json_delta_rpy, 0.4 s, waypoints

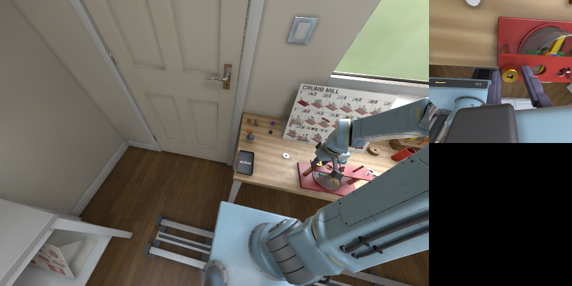R 387 -141 133, 0 0 -100, 29 -96 1, 34. Base. Camera 12 202 660, 58 14 -80, 23 -97 0

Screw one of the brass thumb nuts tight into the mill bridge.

{"arm": {"position": {"x": -10.5, "y": -9.4, "z": -0.3}, "rotation": {"roll": -0.2, "pitch": 0.3, "yaw": 50.4}}}
